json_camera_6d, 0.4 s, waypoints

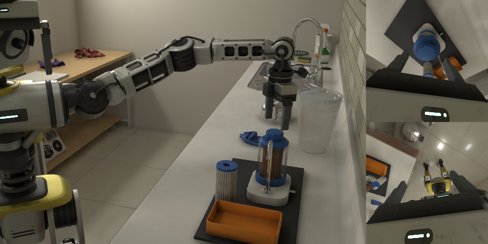R -306 -93 713, 0 93 36, -93 13 -33, 110. L 274 -6 1163, 0 93 36, 27 34 -90, 87. Base. Camera 647, 0 -93 -36
{"right": {"position": [-0.306, -0.093, 0.713], "rotation": [0.356, 0.335, -0.872, -0.935, 0.127, -0.332], "gripper": 0.110}, "left": {"position": [0.274, -0.006, 1.163], "rotation": [0.962, -0.094, 0.254, 0.271, 0.344, -0.899], "gripper": 0.087}, "base": [0.000, 0.000, 0.000]}

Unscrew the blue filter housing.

{"right": {"position": [-0.306, -0.093, 0.713], "rotation": [0.356, 0.336, -0.872, -0.935, 0.127, -0.332], "gripper": 0.110}, "left": {"position": [0.272, 0.033, 1.177], "rotation": [0.945, -0.117, 0.306, 0.327, 0.339, -0.882], "gripper": 0.087}, "base": [0.000, 0.000, 0.000]}
